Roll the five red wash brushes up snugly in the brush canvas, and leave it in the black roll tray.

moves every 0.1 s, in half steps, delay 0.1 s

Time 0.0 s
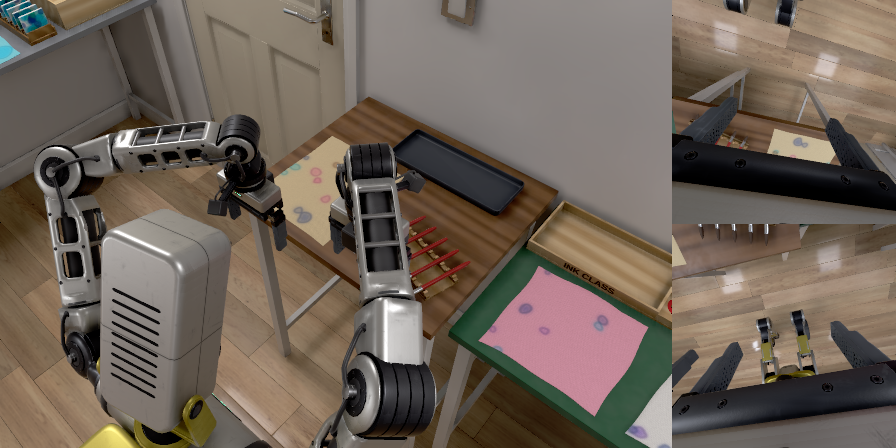C549 R504683380500600500576500434110e506646311 L455698415500600500424500565110e384655413

hold
B500500503
B501500512
B502500523
B504500535
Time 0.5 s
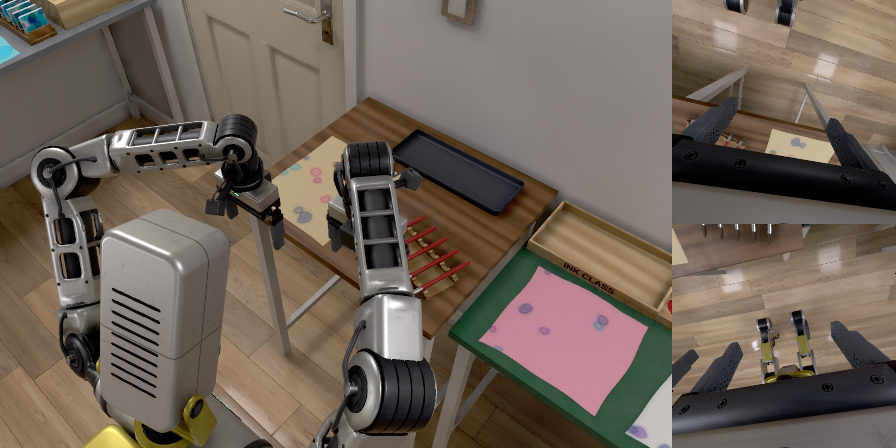C549 R502683383500600500578500437110e507646314 L452698416500600500422500563110e381655412

R498500501 L498500501 B505500546
R499500503 B506500556
B506501564
L498500501 B507501570
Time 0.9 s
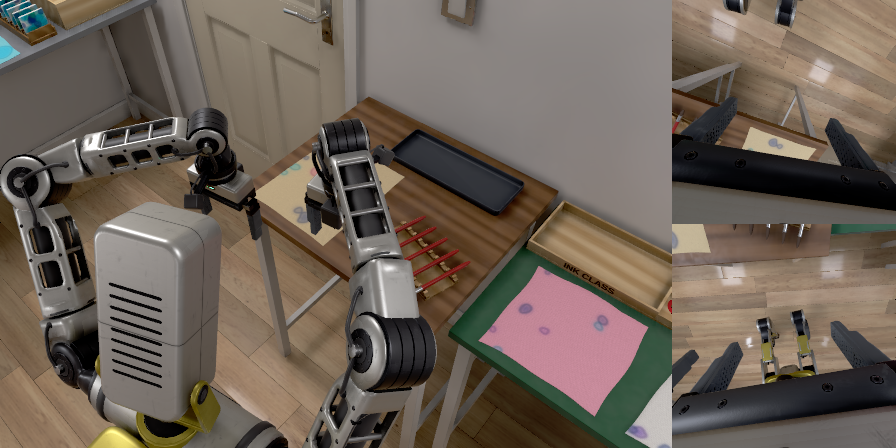C549 R494682395500600500585500448110e508646324 L440698420500600500414500552110e372655408

B507500575
B507500578
B508501579
B508501578
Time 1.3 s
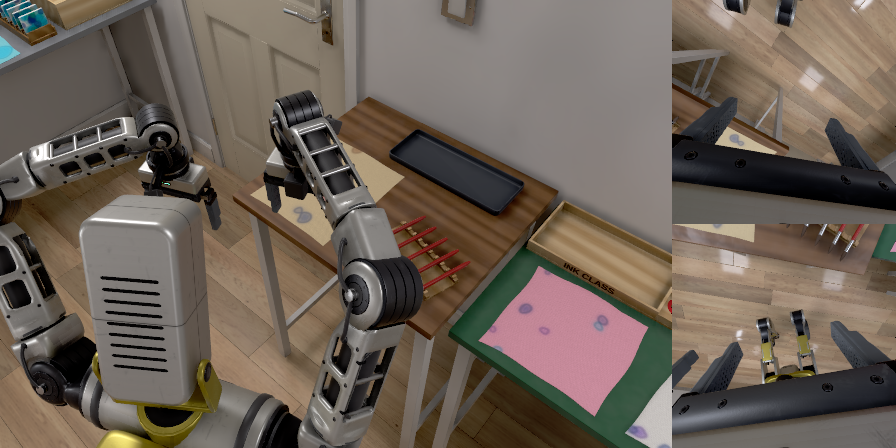C549 R477683411500600500595500468110e506647345 L418698424500600500405500531110e355656397

R498500501 B508500575
B507500571
B506501565
B505501557
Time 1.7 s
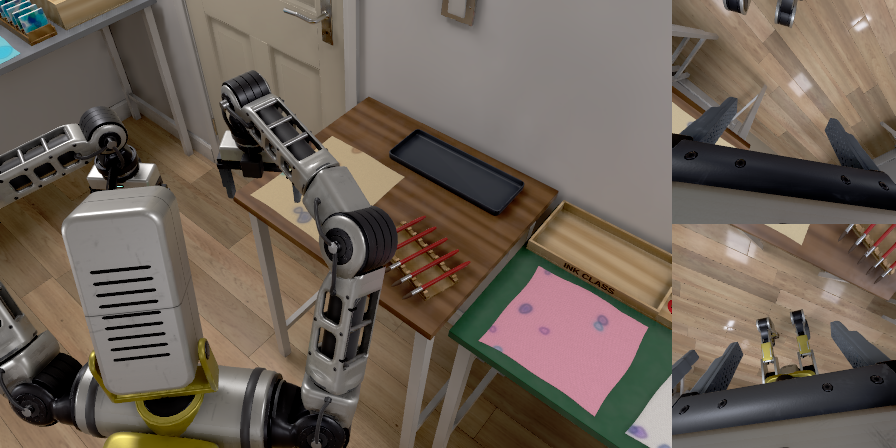C549 R455683424500600500600500492110e498647369 L395698422500600500400500508110e338656378

R502500499 B505500548
B504500538
L503500501 B503500527
B501500515
